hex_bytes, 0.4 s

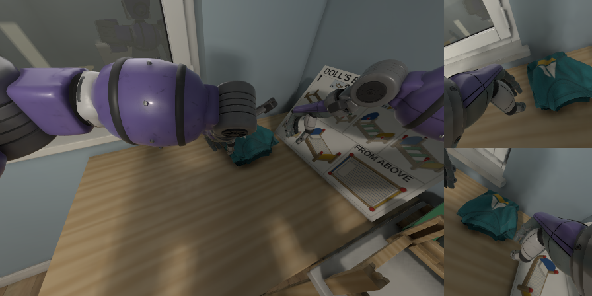R 235 296 379, -5 100 -3, -38 0 92, 23, tips 15 28 125, 21 66 126, 4 66 125, -12 67 121. L 10 299 330, 20 97 14, 58 0 -82, 23, tips 15 -28 124, 21 -65 125, 4 -66 126, -12 -66 121. Base. Head -12 42. Camera 1186, 0 67 74, 100 0 0

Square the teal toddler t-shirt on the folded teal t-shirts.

7E282375B8108267D5C2380080080080080080080080080080080080082C8137407E57F8830C2B800800800800800800800800800800800800800800800800800
